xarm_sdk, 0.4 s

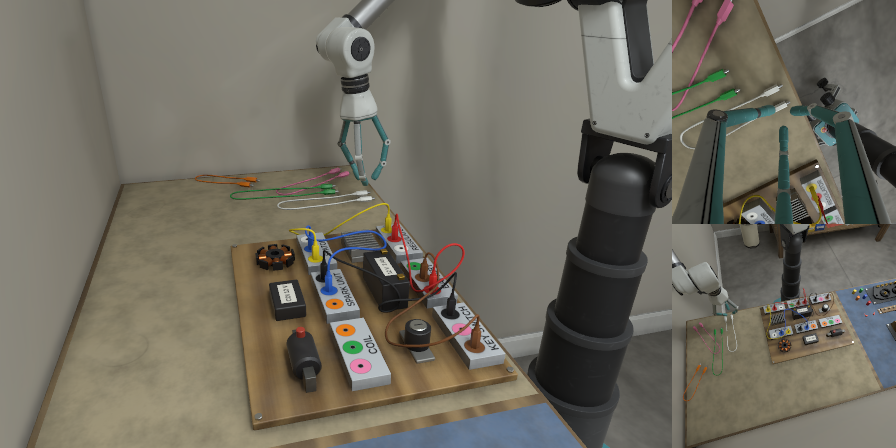R 140 -513 51, -14 4 -99, -29 96 8, 29, tips 0 -22 200, 15 9 200, -20 11 199. Base. Camera 785 384 474, -48 -76 -44, -85 53 0
arm.set_servo_cartesian([140.0, -512.7, 51.3, 175.5, -7.2, -162.8])
arm.set_gripper_position(139)
arm.move_thumb(0.0, -22.0, 199.6)
arm.move_index(15.3, 8.8, 199.9)
arm.move_middle(-19.6, 10.8, 199.0)
base.move(0.0, 0.0, 0.0)

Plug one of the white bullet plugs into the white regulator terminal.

arm.set_servo_cartesian([138.5, -516.6, 38.1, 175.4, -7.2, -162.8])
arm.set_gripper_position(137)
arm.move_thumb(0.0, -22.2, 199.7)
arm.move_index(15.4, 8.8, 199.8)
arm.move_middle(-19.9, 10.1, 199.1)
base.move(0.1, 0.1, 0.0)
